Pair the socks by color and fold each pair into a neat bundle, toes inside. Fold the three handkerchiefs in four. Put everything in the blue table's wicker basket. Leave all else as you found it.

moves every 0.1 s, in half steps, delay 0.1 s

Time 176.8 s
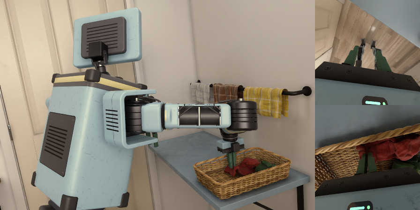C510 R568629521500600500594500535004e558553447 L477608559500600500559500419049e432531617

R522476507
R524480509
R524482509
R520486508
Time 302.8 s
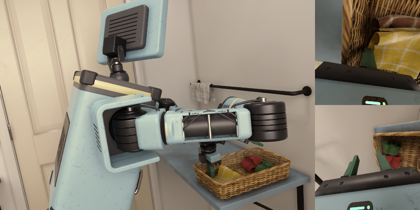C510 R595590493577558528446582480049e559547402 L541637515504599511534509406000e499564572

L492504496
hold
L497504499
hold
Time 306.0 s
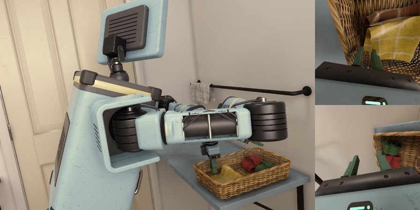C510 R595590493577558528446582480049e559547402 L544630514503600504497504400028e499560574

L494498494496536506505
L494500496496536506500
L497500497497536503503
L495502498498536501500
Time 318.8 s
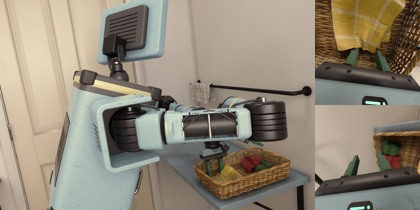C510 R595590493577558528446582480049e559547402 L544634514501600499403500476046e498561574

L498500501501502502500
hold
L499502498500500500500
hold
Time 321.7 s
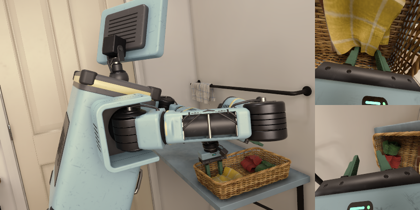C510 R595590493577558528446582480049e559547402 L544637513504600500403504477046e499562573

L503506501501500502490
L503504501501500502500
L503506501500500500492
L503506501
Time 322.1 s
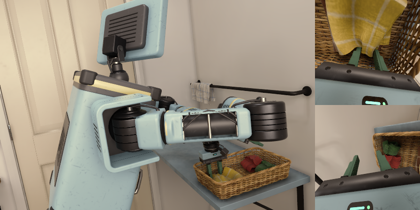C510 R595590493577558528446582480049e559547402 L545637513504600500403504476028e499562573

L503504501501500502496
hold
L503506501501500502494
L503506501
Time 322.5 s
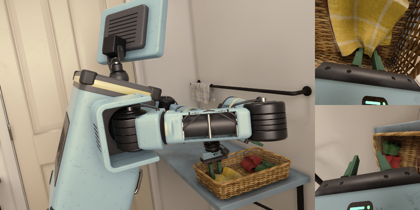C510 R595590493577558528446582480049e559547402 L546637513503600500403503476019e499562572

L503506501500500500495
L503504501
L503506501501500502495
hold
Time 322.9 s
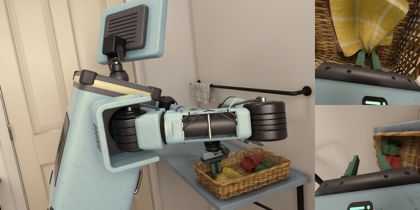C510 R595590493577558528446582480049e559547402 L547637514503600500403503476009e499562572

L502504499500500500497
L503506501
L503506501
L504504501
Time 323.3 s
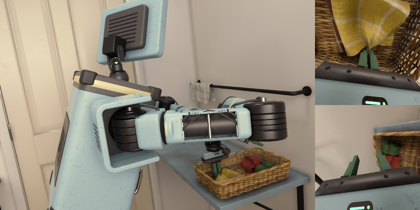C510 R595590493577558528446582480049e559547402 L547637514504600500403504476005e499562572

L504506501
hold
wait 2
L500500500
L499494498
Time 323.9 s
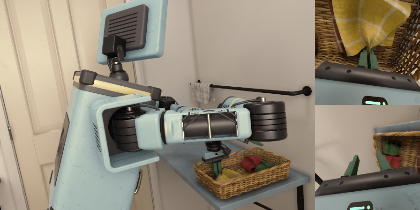C510 R595590493577558528446582480049e559547402 L548637514504600500403503476005e499562572

L501486496
L500478494
L500478494
L501482496
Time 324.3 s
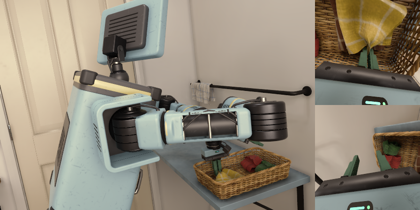C510 R595590493577558528446582480049e559547402 L548633513504600500403504476005e500560572

L501486496
L501490497
L499494498
L500498500
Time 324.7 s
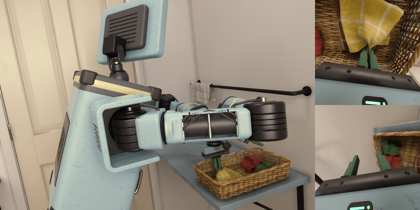C510 R595590493577558528446582480049e559547402 L548631512503600500403503476005e500559572

hold
hold
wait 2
L501494496502498499500
L501486491502494499500
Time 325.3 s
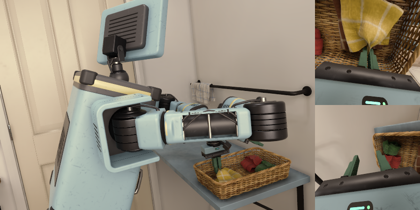C510 R595590493577558528446582480049e559547402 L548631512504600501403504475005e500558571

L502482487501490497500
L501484485501488497500
L499486485501486497500
L499492485501488496500
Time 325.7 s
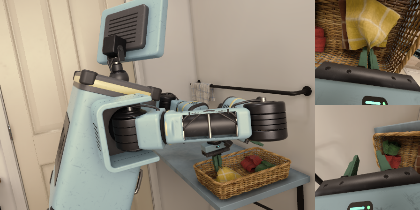C510 R595590493577558528446582480049e559547402 L548627509505600502406506467005e502557569

L497498486503490490500
L495504487506492487500
L496510489507494483500
L497514492507496483500e504498494
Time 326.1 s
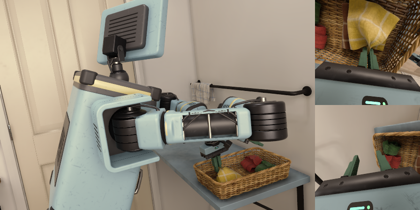C510 R595590493577558528446582480049e559547402 L547628506514599507409516462005e502557568

L499518496503498490500e503500497
L501518502
L499518504
L498516505502500499500
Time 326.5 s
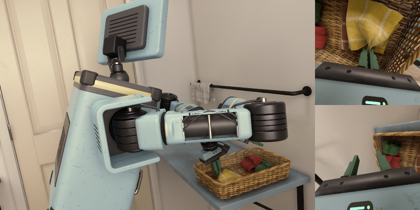C510 R595590493577558528446582480049e559547402 L547632506518598508410520461005e503558568

L498514505
L499512504
hold
L499502503
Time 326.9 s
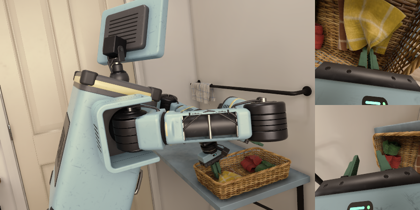C510 R595590493577558528446582480049e559547402 L547634507519598509410521461005e502559568

hold
hold
L495500498497500503508
L490498495496500506522
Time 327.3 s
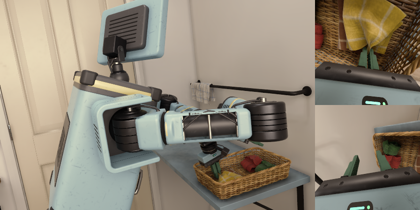C510 R595590493577558528446582480049e559547402 L546634507518598508410520461010e502559568

L483494493494498508500
L480490492495498510503
L483486493495500510500
L485482494493500511500
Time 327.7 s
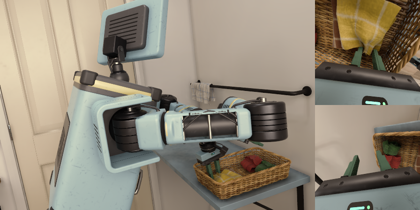C510 R595590493577558528446582480049e559547402 L542632506511599505409512460028e502559569

L490480497495500510500
L494478500
L496478501499500503500
L497478503499500503500
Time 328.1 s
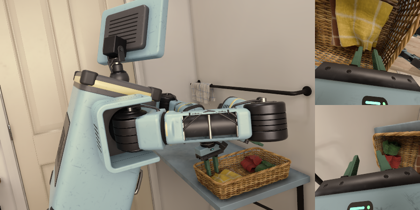C510 R595590493577558528446582480049e559547402 L541627505506600502409506460028e501557571

L499478503501502502500
L499478504502504499503
L499478504501504497500
L502478506
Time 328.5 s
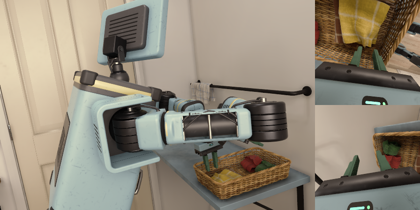C510 R595590493577558528446582480049e559547402 L540622506506600502408507462031e501555572

L502478506501504497500
L504478505e498480505
L505478507501502497500e498480505
L505480507501502497503e496484508
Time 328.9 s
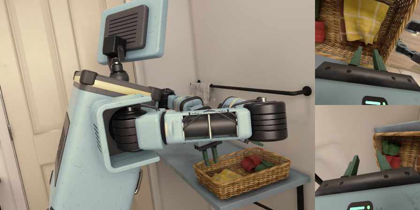C510 R595590493577557528446582480049e559546402 L541617508508600503407509464031e500551573

L503482508499504498500
L505482507
L504486505502502499500
L504490505502502499500
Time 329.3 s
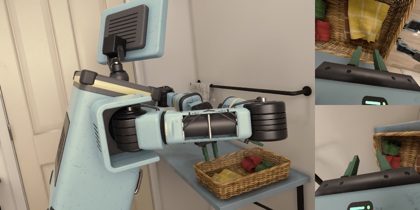C510 R595590493577558528446582480049e559547402 L542614509510599503407510466034e500549574

hold
hold
hold
L502502499494500496500
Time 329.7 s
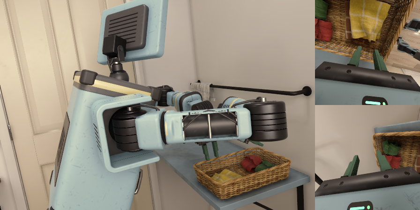C510 R595590493577558528446582480049e559547402 L542613509510599503406510466034e500548574

L502506499487500494503
L502508499480500492500
L503510501475500490500
L503508501475500488500
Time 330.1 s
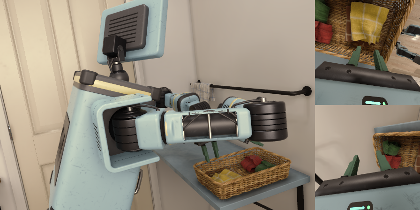C510 R595590493577558528446582480049e559547402 L543614509516598490407512465037e495552581

L502510499473500488500
L504508499473500488500
L503508501475500488503
L503508501477500489500
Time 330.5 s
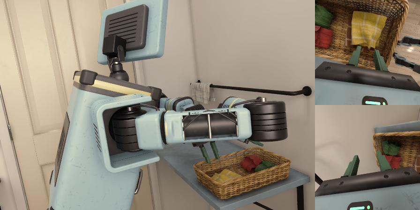C510 R595590493577558528446582480049e559547402 L543616509525592471408513462039e487559589

L502506499478500491500
L503504501483500493500
L503504501488500496500e485506512
hold
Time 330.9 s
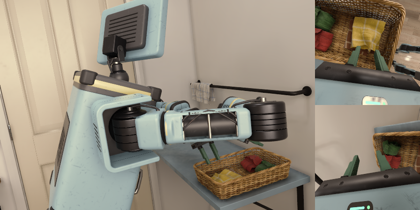C510 R595590493577558528446582480049e559547402 L544617509530586459409512460040e481563593

hold
hold
hold
L503502503501498497500
L511502509502498495500
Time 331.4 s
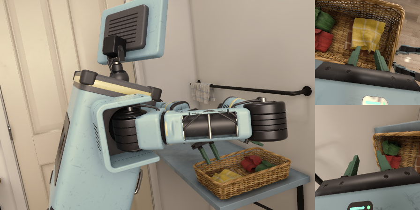C510 R595590493577558528446582480049e559547402 L544617509531586459409513460040e481563593

L519502512504496492500
L529502517506494487500
L538504523509494484500e497514499
L544502529511494482500e497516497
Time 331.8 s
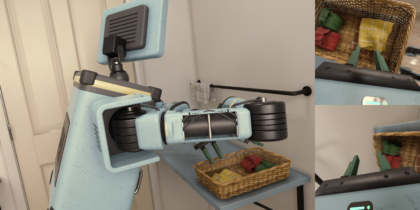C510 R595590493577558528446582480049e559547402 L550618513539585464412523457040e481564593

L549500536514492478500e497514499
L555496542515490476500e497512499
L558496545516488473500e497516497
L561490549517488471500e497516497
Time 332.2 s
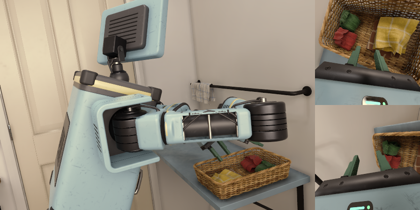C510 R595590493577558528446582480049e559547402 L562617522556579476421543455040e480567592

L561488555519486470500e497518497
L560482557520486467500e495518498
L557478561520486467500e495518498
L555474561522486467500e494520496
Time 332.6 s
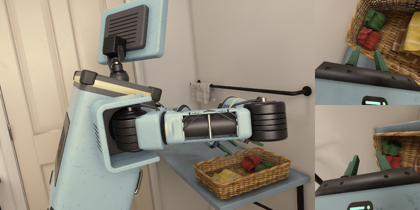C510 R595590493577558528446582480049e559547402 L576614534575566494439566456040e480571592

L551470563524486464500
L546466560524488464500
L539466556524488466500
L534460554525488468500
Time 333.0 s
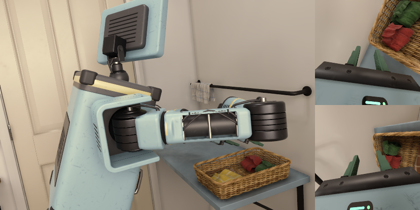C510 R595590493577558528446582480049e559547402 L586607548589544512463586465040e478575591

L526462550525490468500
L522462545526490470500
L516462541524490471500e494524494
L512462534522492473500e492522494
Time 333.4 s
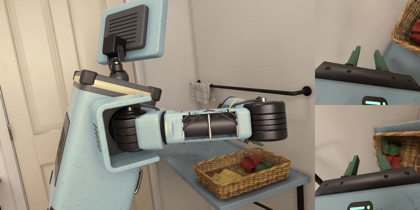C510 R595590493577558528446582480049e559547402 L591599558595519525486597480040e477579590

L508468529521494476500e492518496
L506468523520496478500e494514496
L502476518517496481500
L501476515516496484500
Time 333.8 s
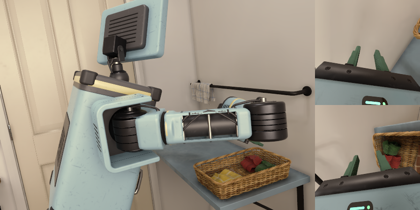C510 R595590493577558528446582480049e559547402 L592592564595499530502600494040e476582589

L500482513512498487500
L499486509511498490500
L498490507508498493500
L499494503504498494500
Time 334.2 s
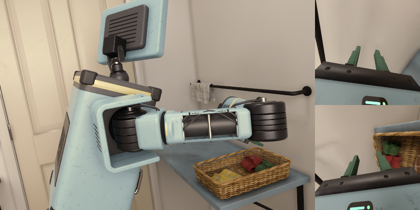C510 R595590493577558528446582480049e559547402 L592589566595489531510599503040e476583589

hold
L500500500
hold
hold
R499498509501504491500
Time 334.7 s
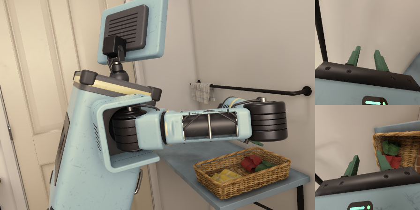C510 R595590493577558528446582480049e559547402 L592588566594488531512599504040e476583589

R498498518502506482503 L500500500500500500504
R499498528504508475500
R499496534507510470500
R495494535508510468500e501518559
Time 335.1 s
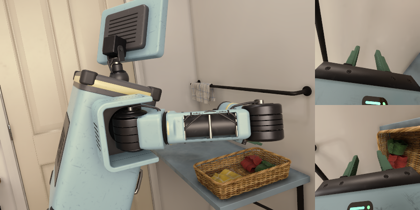C510 R595590499587542525460591486052e559550411 L592588566594488531512599504044e476583589

R493494536507510466500e499518564 L500500500500500500505
R495492535507510466500
R493492536507510466500
R493492536507510466500
